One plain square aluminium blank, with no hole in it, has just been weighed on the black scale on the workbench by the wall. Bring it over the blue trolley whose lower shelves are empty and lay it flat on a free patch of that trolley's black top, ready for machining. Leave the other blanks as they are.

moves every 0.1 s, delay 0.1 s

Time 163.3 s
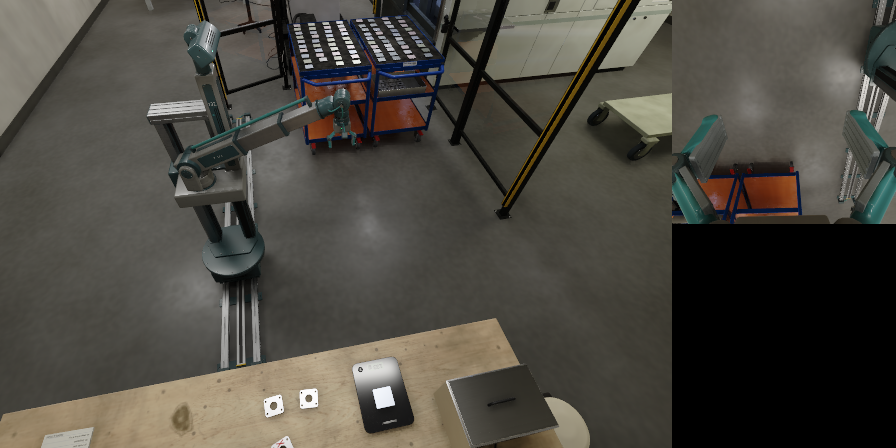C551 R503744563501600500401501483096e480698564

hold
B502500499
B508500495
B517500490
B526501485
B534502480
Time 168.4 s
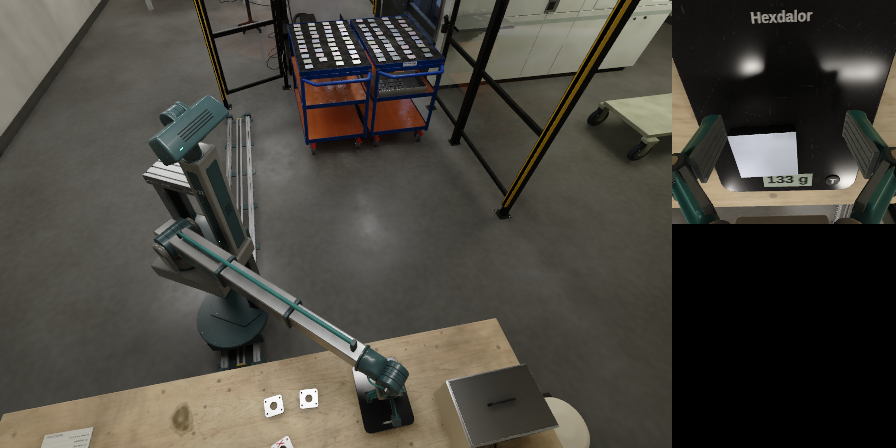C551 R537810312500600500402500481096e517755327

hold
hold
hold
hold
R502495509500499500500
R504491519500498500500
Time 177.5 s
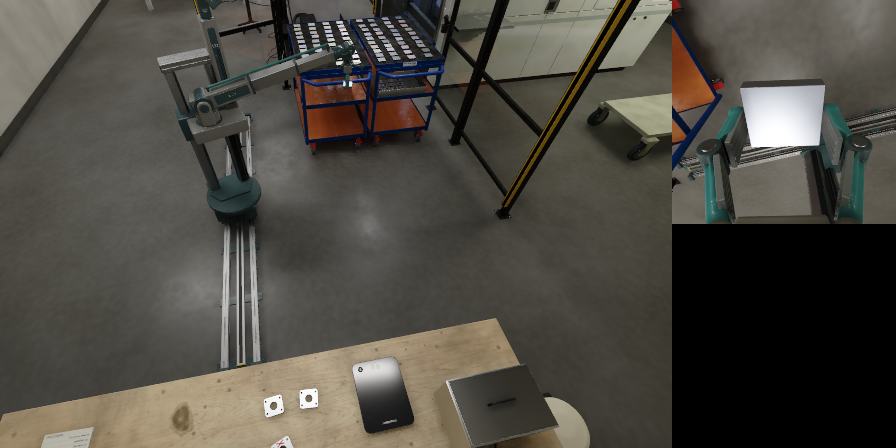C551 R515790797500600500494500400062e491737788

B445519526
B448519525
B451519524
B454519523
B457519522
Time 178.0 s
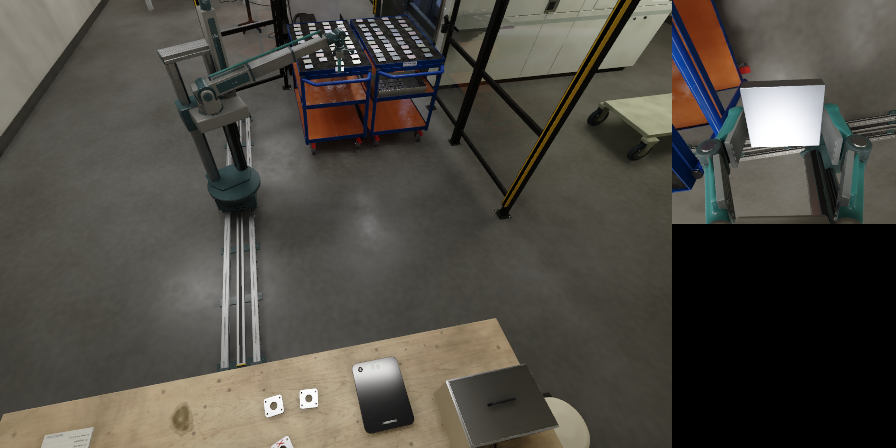C551 R501790849500600500503500400062e479737839

B460518521
B462517520
B465517518
B468517517
B471516516
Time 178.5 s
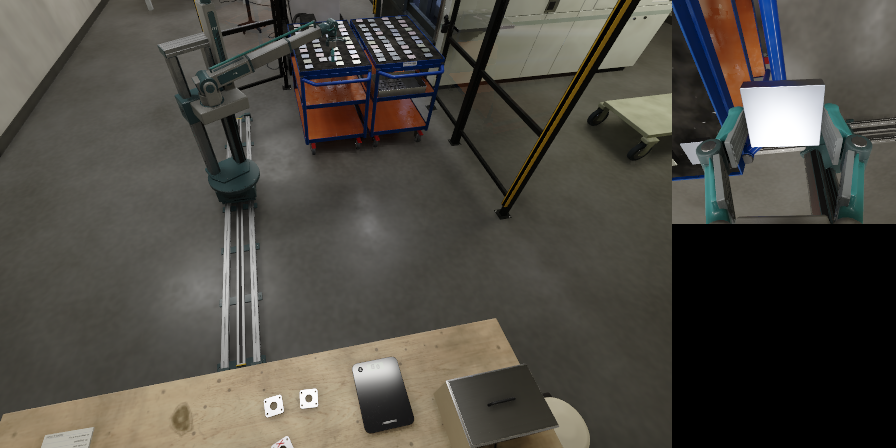C551 R488790889500600500511500401062e467737877

B474514515
B476513513
B479512511
B482511510
B485509509
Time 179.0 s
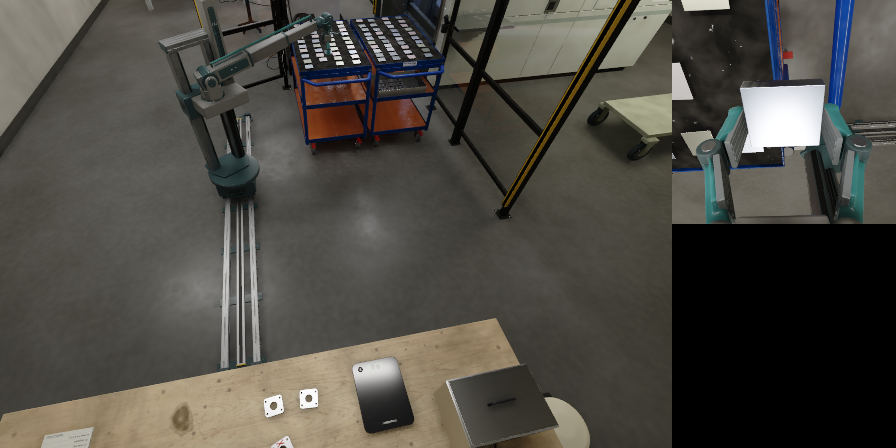C551 R480790916500600500516500401062e459737902

B487507508
B490506506
B493505504
B495503503
hold
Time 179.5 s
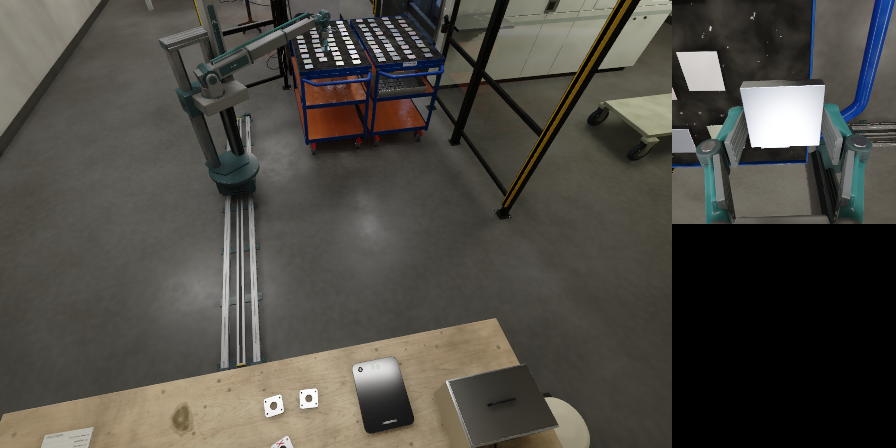C551 R475790929500600500519500402062e455737915

hold
hold
R499513503
R496527507
R495543510
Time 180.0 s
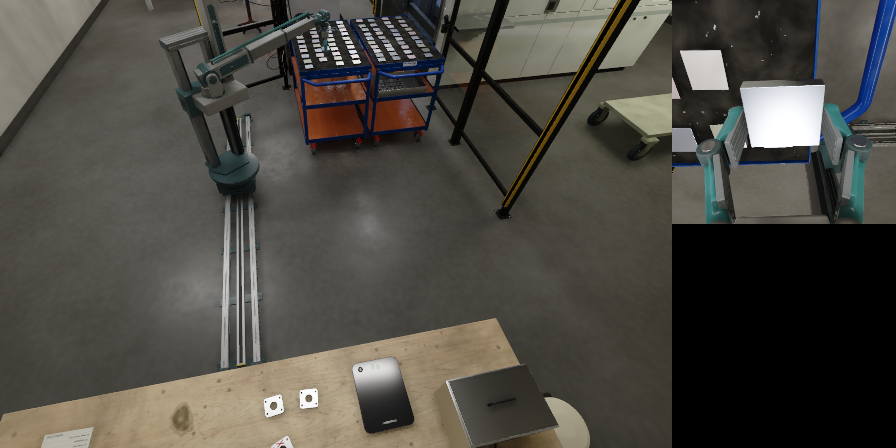C551 R474791930500600500519500402062e454738916

R494551511
R494555510
R496554508
R498546505
R499536502
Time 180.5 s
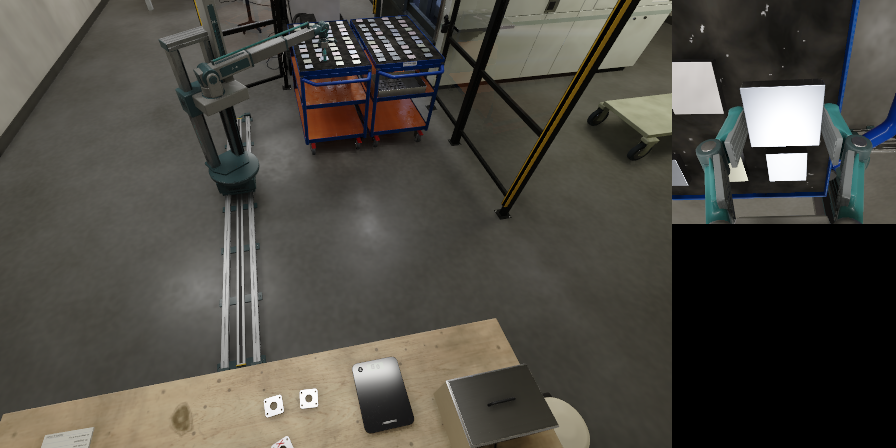C551 R472813934500600500519500402062e452758920

R499523501
R499514500
R500508500
R500506500
hold
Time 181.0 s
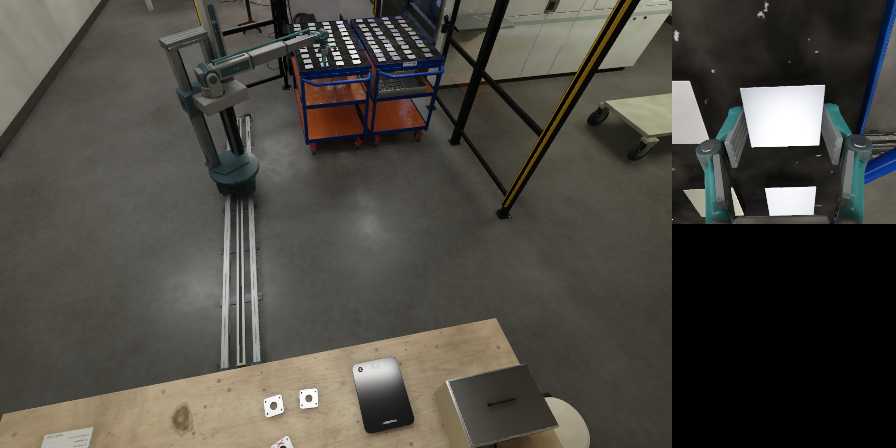C551 R472824935500600500519500402062e452768920

R500502500
hold
hold
R500500500
hold
hold
hold
R500500500500500500512
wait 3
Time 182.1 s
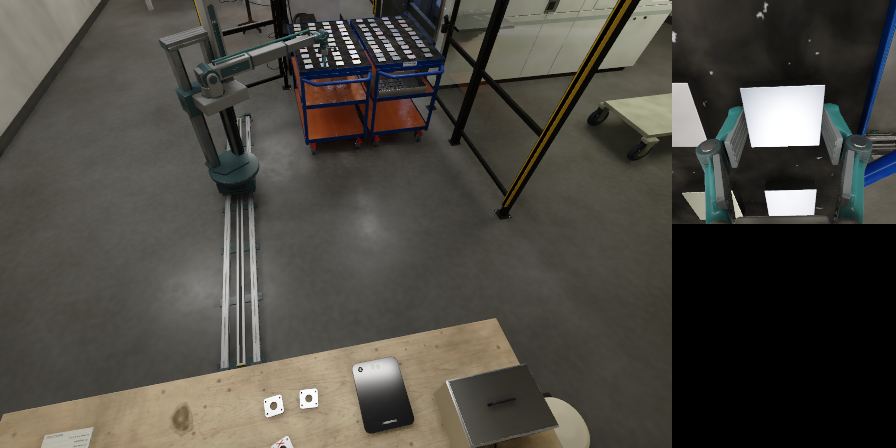C551 R472825935500600500519500402062e452769920

hold
hold
R500496500
R500485500
R500471499
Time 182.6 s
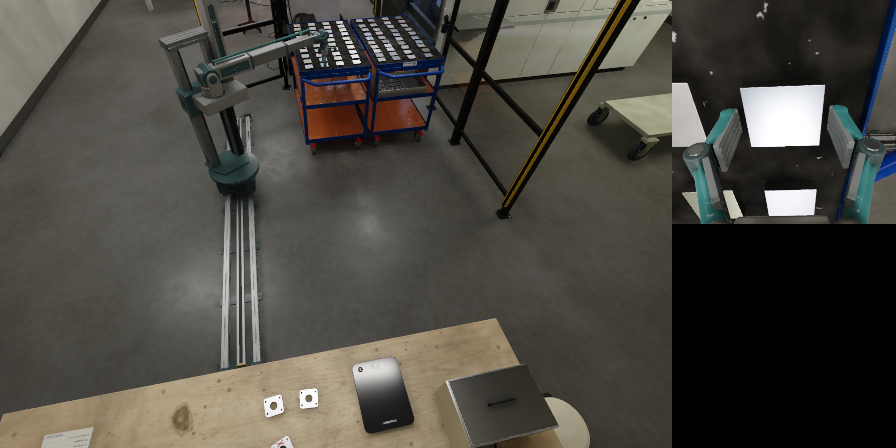C551 R472825935500600500519500402074e452769920

R499458497
R496451493500500500522
R493449489
R491451487
R491457487
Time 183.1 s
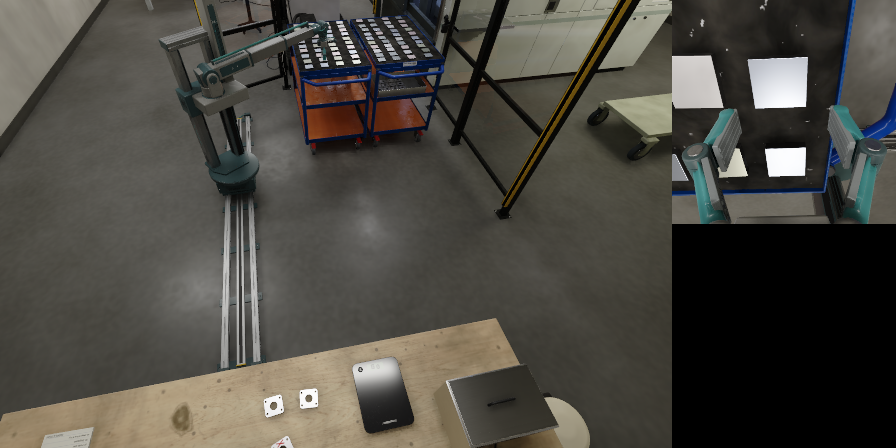C551 R471807933500600500519500402078e450753918

R493468490
R496481494
hold
hold
hold
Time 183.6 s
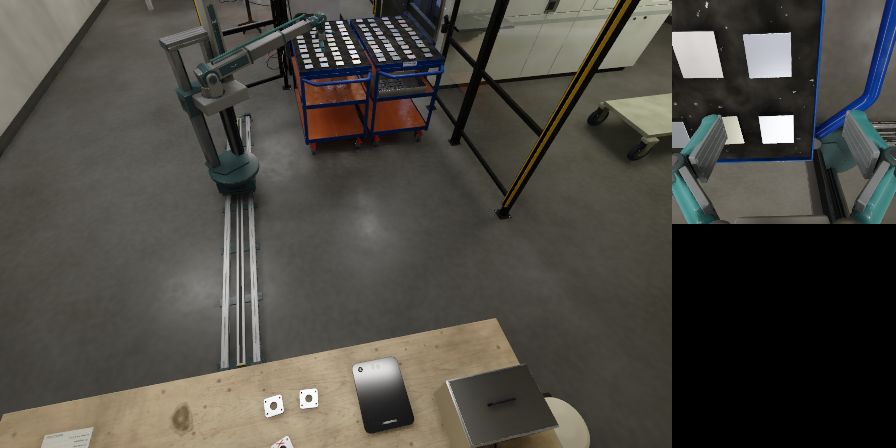C551 R468794929500600500519500402096e448741915

hold
hold
hold
hold
hold
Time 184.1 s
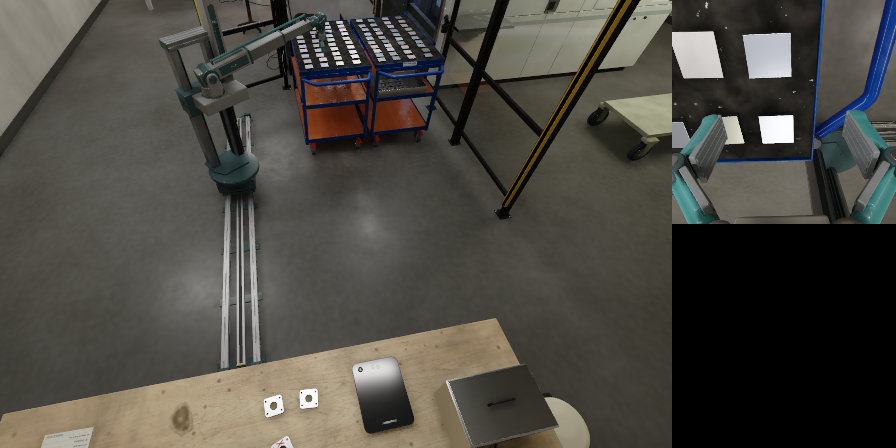C551 R468794929500600500519500402096e448741915

hold
hold
hold
hold
hold
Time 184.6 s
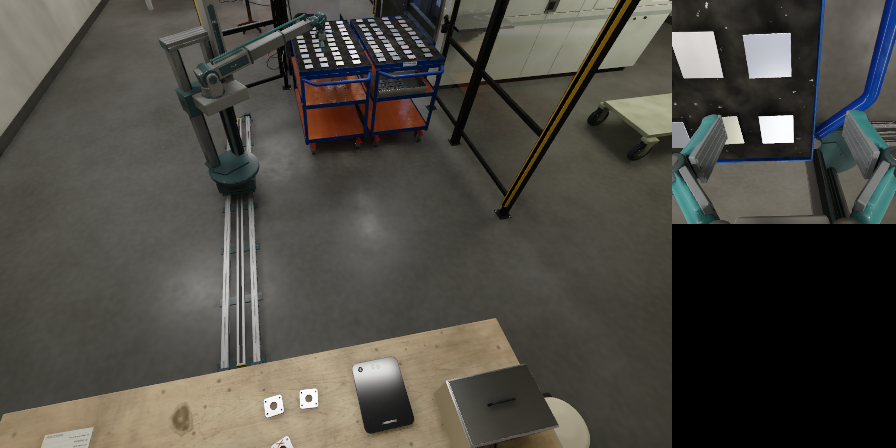C551 R468794929500600500519500402096e448741915

done
